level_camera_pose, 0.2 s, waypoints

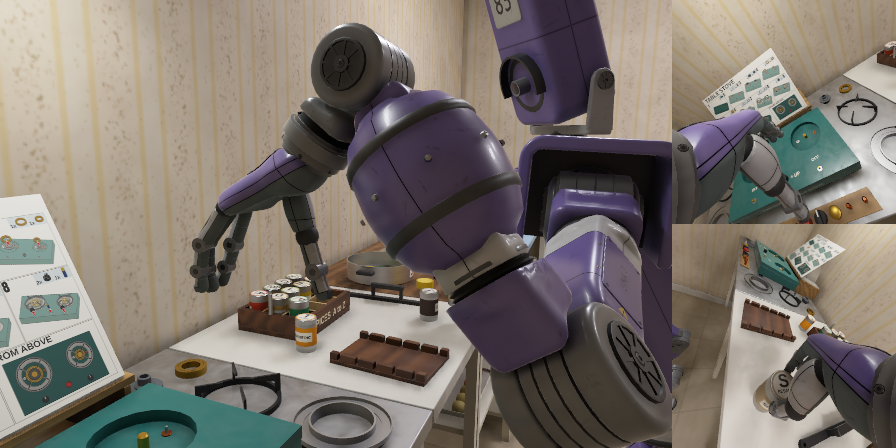R 287 342 1187, 0 100 0, -86 0 -51, 25, tips 15 18 125, 15 73 125, 7 44 68, -10 40 60. L -69 146 499, 0 100 0, 93 0 -36, 96, tips 15 12 123, 21 -106 124, 4 -106 125, -13 -107 122. Base. Camera 1292, 0 17 98, 100 1 0
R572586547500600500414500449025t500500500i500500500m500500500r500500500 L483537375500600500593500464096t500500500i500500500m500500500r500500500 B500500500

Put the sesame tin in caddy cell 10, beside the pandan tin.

R567575545500600500412500453010t501518497i502483496m500500497r500500498
